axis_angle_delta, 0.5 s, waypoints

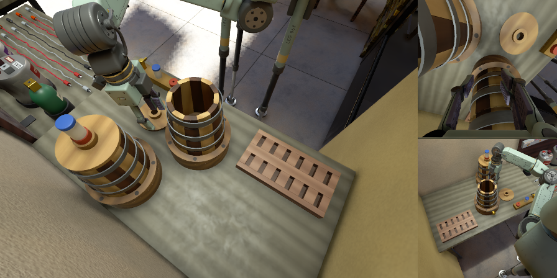R 700 -121 196, -5 18 -98, -96 -27 0, 55. Base. Camera 914 147 652, -41 -19 -89, -41 91 -1

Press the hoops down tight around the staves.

position: 0.7 2.8 8.5; rotation: -0.07 -0.05 1.00 13.2
base: -0.1 0.0 0.0
